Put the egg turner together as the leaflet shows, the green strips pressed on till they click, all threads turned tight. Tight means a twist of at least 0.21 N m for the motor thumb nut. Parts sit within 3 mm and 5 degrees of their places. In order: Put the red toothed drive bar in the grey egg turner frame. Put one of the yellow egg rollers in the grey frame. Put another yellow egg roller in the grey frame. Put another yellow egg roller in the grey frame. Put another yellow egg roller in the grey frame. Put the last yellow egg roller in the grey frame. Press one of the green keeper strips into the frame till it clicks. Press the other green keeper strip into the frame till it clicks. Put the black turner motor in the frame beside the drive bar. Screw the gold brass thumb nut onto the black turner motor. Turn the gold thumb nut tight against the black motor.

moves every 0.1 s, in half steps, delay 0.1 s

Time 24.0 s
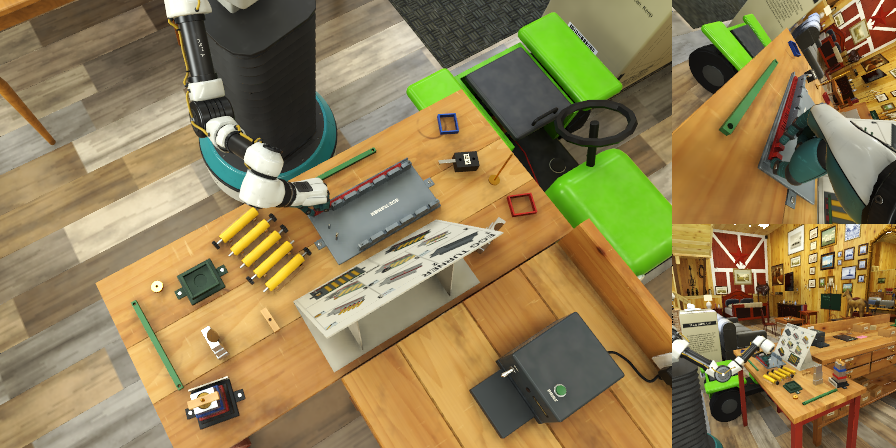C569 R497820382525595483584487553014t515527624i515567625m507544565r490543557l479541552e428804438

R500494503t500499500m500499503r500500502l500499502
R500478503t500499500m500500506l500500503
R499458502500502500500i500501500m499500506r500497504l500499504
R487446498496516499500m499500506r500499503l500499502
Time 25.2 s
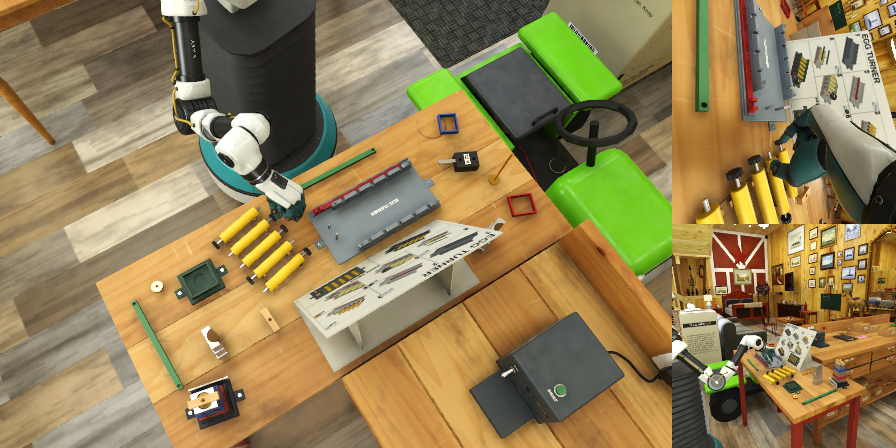C569 R475809369493591458596495473016t515525624i515569625m506543574r490541565l478540558e417812444

R452502447492566511500
R458504449492560511500
R466512457495550511500
R478520475497532508500
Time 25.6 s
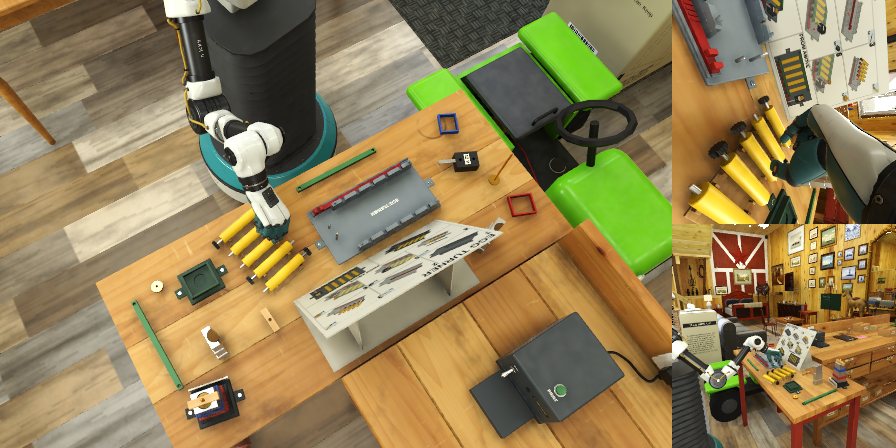C569 R465811357468587464574499433016t515525624i515569625m506543574r490540566l479539559e426812445

R491524489497516505500
R497518498
hold
hold
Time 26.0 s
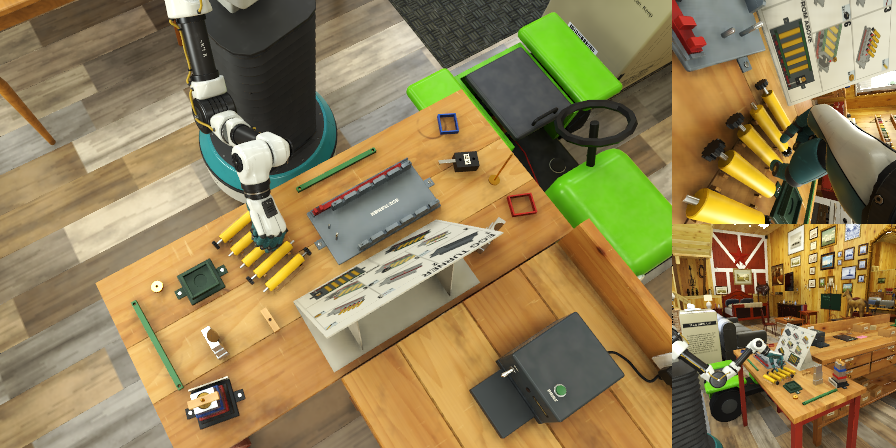C569 R464814356465586464571500430016t515525624i515569625m506543574r490540566l479539559e428813446

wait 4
R502496504
hold
hold
hold
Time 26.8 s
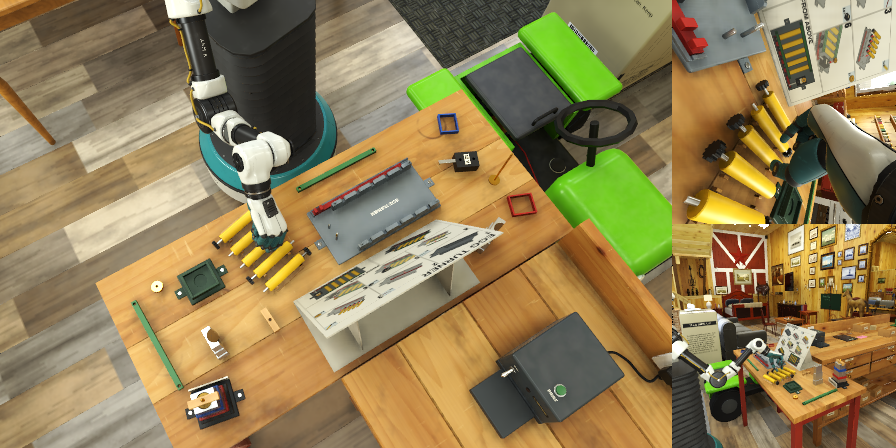C569 R464814356465586464571500430016t515525624i515569625m506543574r490540566l479539559e428813446

R499512502501500498500
R497528500
R497536500
R499530502
R500514503
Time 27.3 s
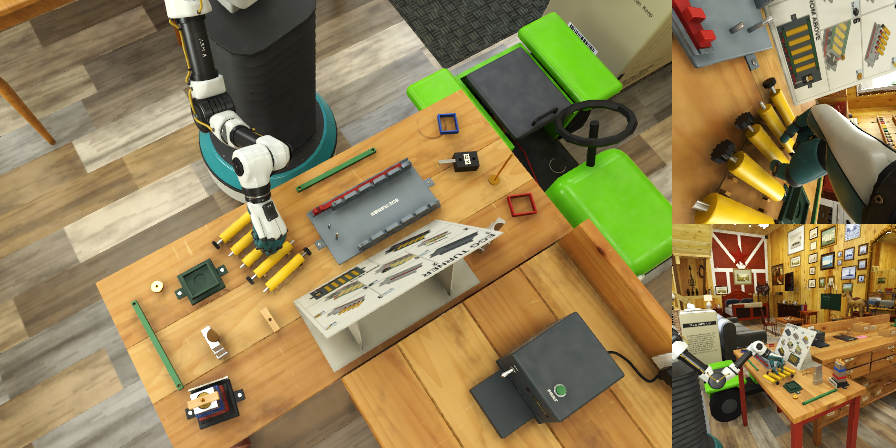C569 R464820356465587465571500430016t515525624i515569625m506543574r490540566l479539559e426815448

R499502504
hold
hold
Ri499500500
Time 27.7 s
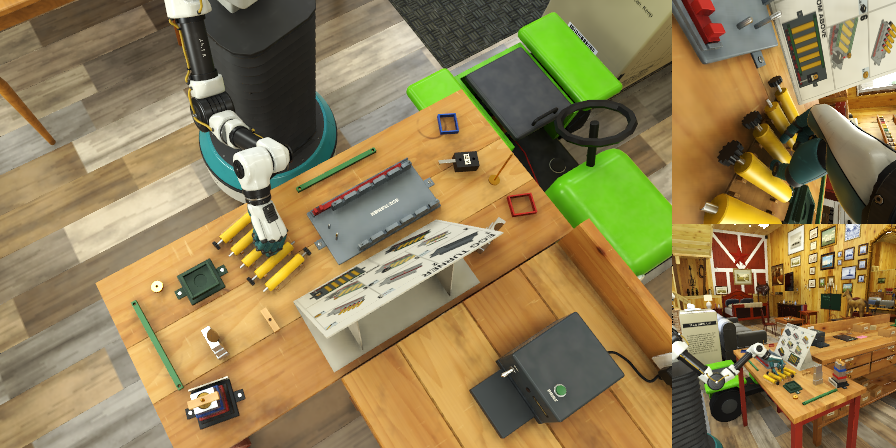C569 R464822356465587464571500430015t515525624i515569625m506543574r490540566l479539559e426815449

hold
hold
hold
R500500500t500504500i500496500
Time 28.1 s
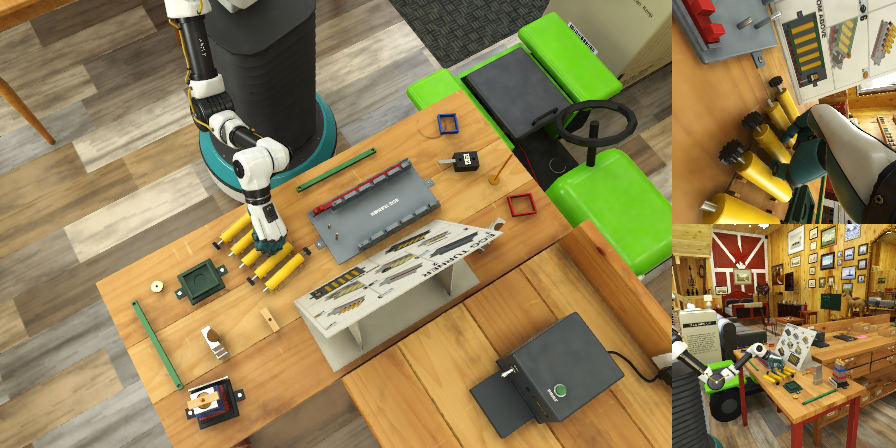C569 R464822356466587464571500430015t515525624i515569625m506543574r490540566l479539559e426815449

hold
R500500503t500504500i500496500
R500498503t500504500i500496500
Rt500499500i501500500
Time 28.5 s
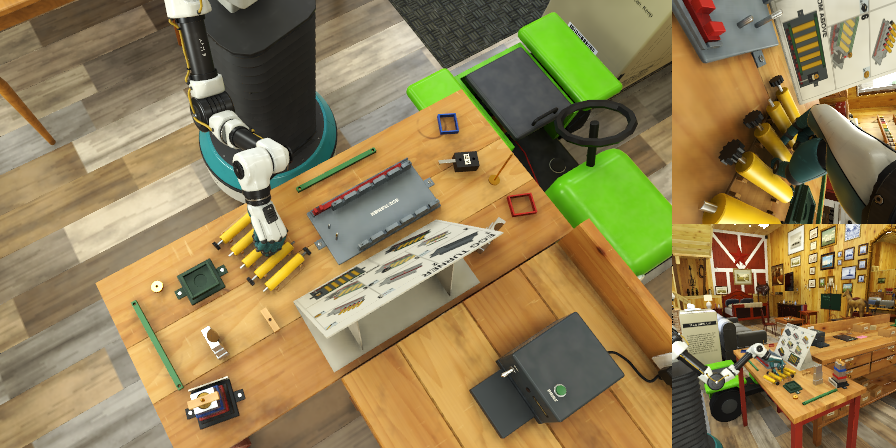C569 R464822356465587464571500430010t515529624i515565625m506543574r490540566l479539559e426815449

Rt501504499i501495499m500501499
Rt501510497i501490497m500500497r500500497l500500498
R500494503t502514496i502487496l501500497
R500476503m500500497r500500497
R504454505500498500500t501513496i502487496m500500497r500500497l501501498
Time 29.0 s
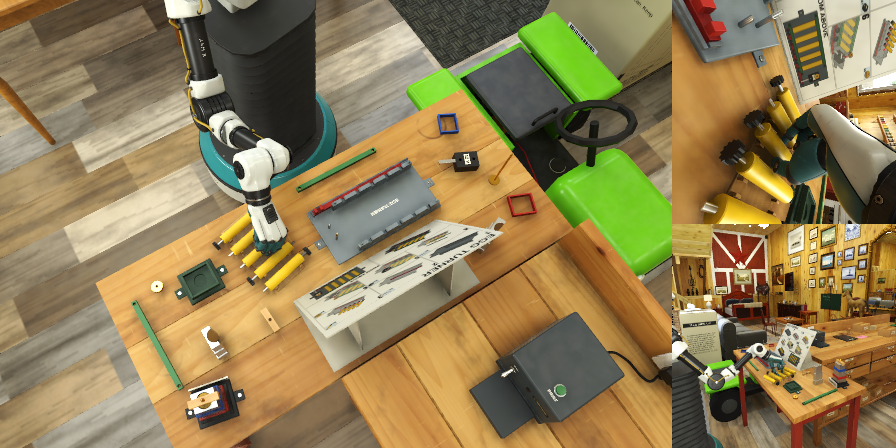C569 R464821356465587465571500430008t515530624i516563625m506543571r490540563l479539557e426815448

R520438514500484500500m500500497r500500497l500500498
R541436526500466500500m500500497l500500498
R561446538500448500500m500500497r500500497l500500498
R578460545500438500500
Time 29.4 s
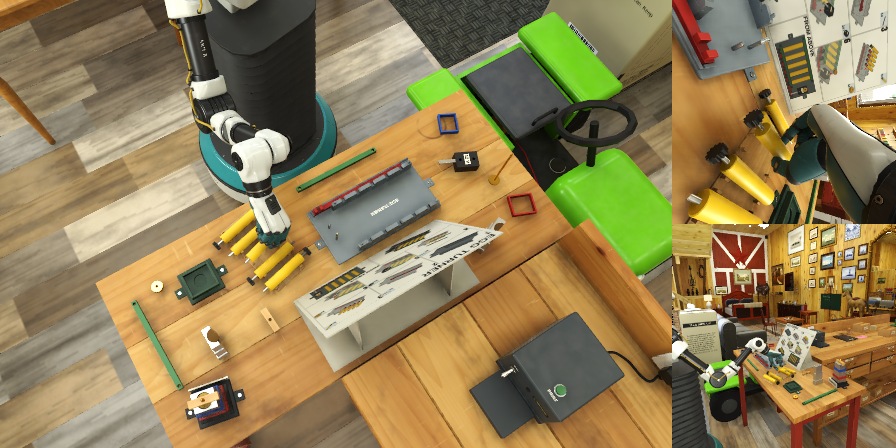C569 R470811359472587459582500443008t515530624i515563625m506543568r490540560l479540554e429812446

R591472544501432498500m500500497r500501497l500501498
R601480541503430500500
R609488537503428500500
R611492533500428500500m500501498r500501499l500501499
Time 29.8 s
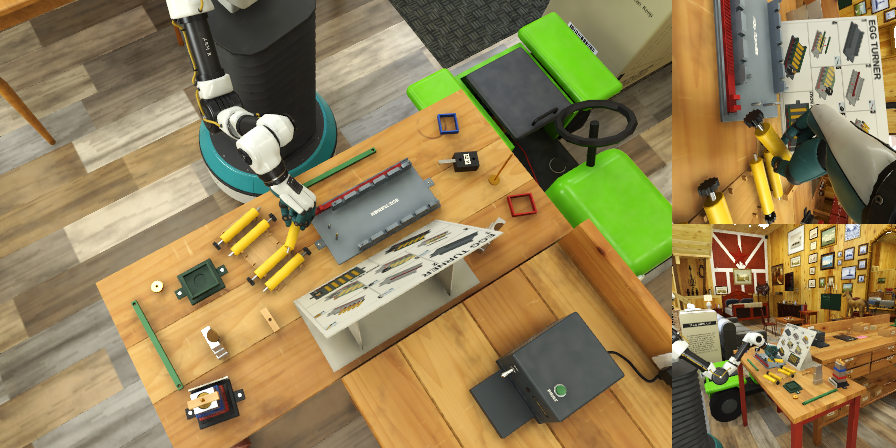C569 R490806367494587451599501489008t515530624i515563625m506543565r490541557l478541552e438808445

R608494531498430499500
R599496530500434497500
R584508527500442497500m500501499r499501499l500501499
R564522520500454497500
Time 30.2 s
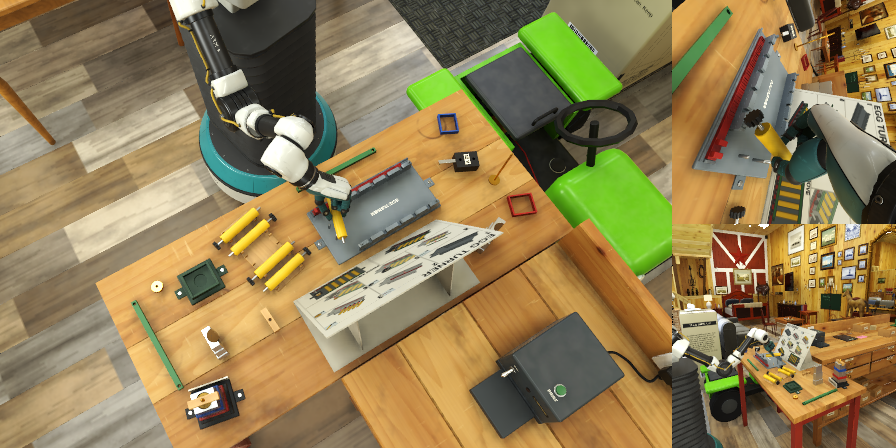C569 R515806374520587454591501542009t515530624i515563625m506545563r490541557l478542551e449801443

R538532512500472500500
R515532506500490500500
R504520505
hold
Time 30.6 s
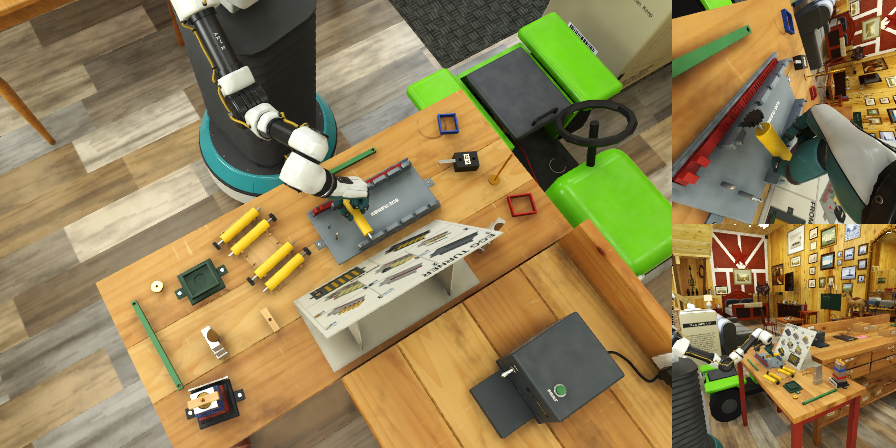C569 R520813375526587457585500553009t515530624i515563625m506545562r490542556l478542551e451800443

hold
R500496503
R500498503500498500500
R500508500
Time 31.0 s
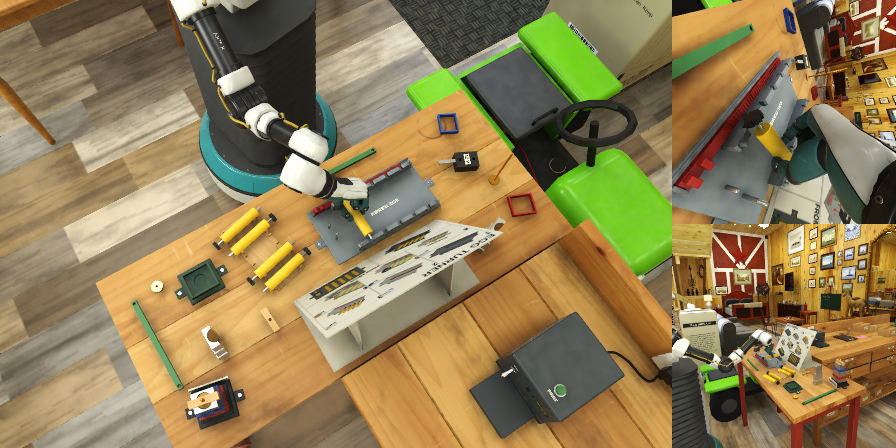C569 R521813376527587458585500553009t515530624i515563625m506545562r490542556l478542551e451800443

R500516497500498500500
R498522499
R499522502
hold
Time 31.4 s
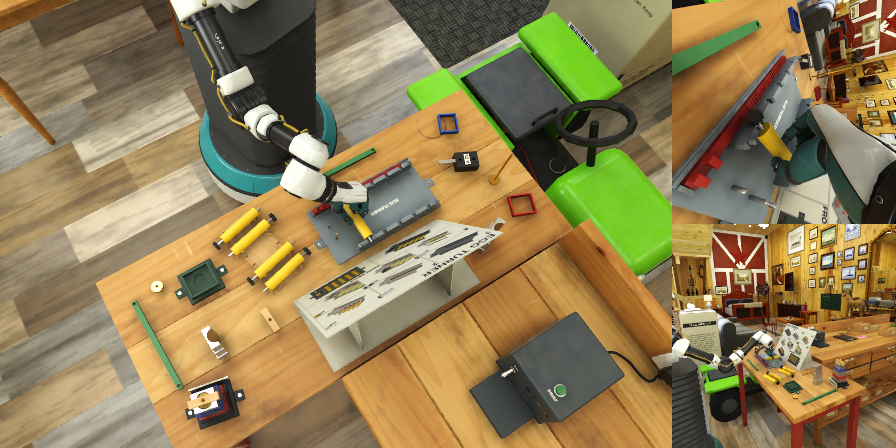C569 R520818375527587458584500554009t515530624i515563625m506545562r490542556l478542551e450801443

R499502504
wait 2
Rt501510498i501490498r500501500
Rt500503499i500497499
Rt500499500i500501500r500499500
Rt500497500i500503500r500499500
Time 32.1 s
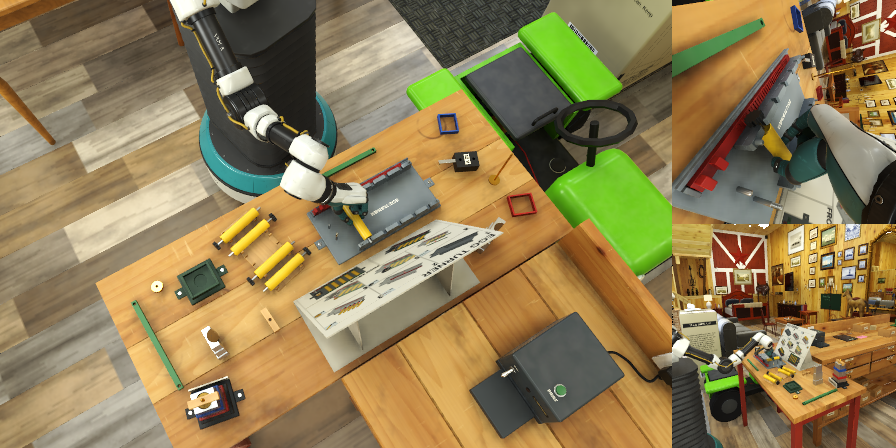C569 R520818375527587458584500554010t515529624i515564625m506545562r490542556l478542551e450801444

hold
hold
R499492502t500499500m500499503r500499502l500499501
R499474502t500498500i500501500m500499506r500499504l501497503
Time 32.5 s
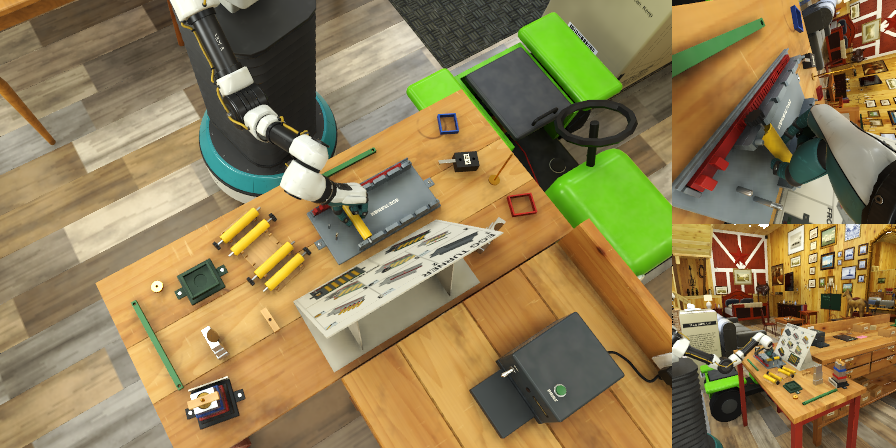C569 R520818375527587458584500554014t515527624i515567625m506545564r490541557l478542551e450801443

R496456502502502501500l501497504
R477448501509516504500i500501500r500500506l501499505
R453450497520532509500i500501500m500498504r500500505l500500503
R430464495528546512500m500498504r500500504l500500502
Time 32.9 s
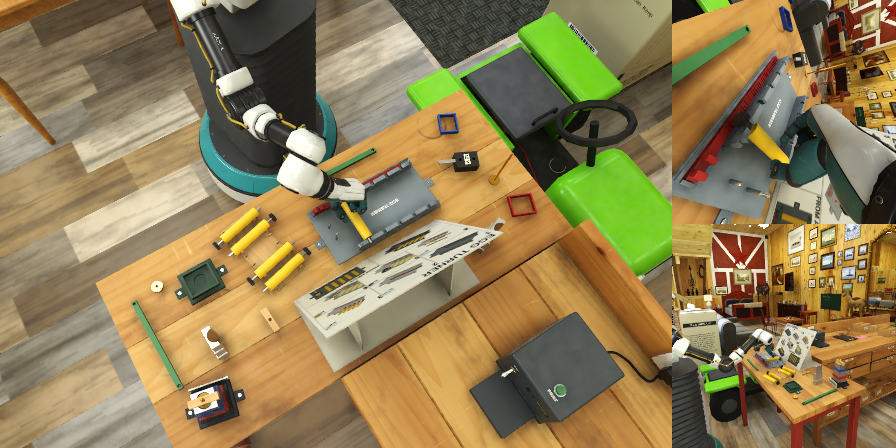C569 R515809375519590462590499544015t515526624i515568625m506544569r490540563l478540556e449799441

R414476494535554512500m500499504r500500502l500500502
R403488496541556511500r500500502
R397492497543556505500m500501502
R391498502543556501500l501500501
